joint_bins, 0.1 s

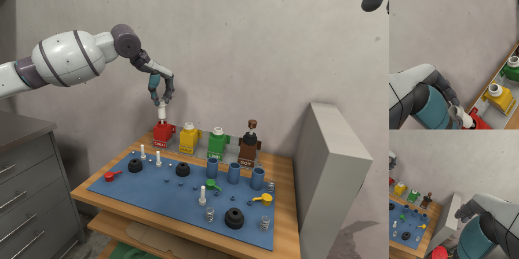R joints 131 70 -53 122 -88 108 -130, 520 -331 509, 0 0 -100, 100 0 0, 119, tips 21 -14 152, 30 130 154, 6 130 155. L joints 102 40 -62 86 59 -73 25, 906 201 208, 5 3 -100, -96 27 -4, 21, tips 21 -35 153, 30 -75 154, 5 -78 155. Torso joints 452. Camera 255 -270 472, 80 40 -44, 46 -89 2

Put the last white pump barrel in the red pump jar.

128 128 128 128 128 128 128 255 128 128 128 128 128 128 128 128 128 125 128 128 128 126 131 129 13 128 128 128 128 128 128 128 128 128 128
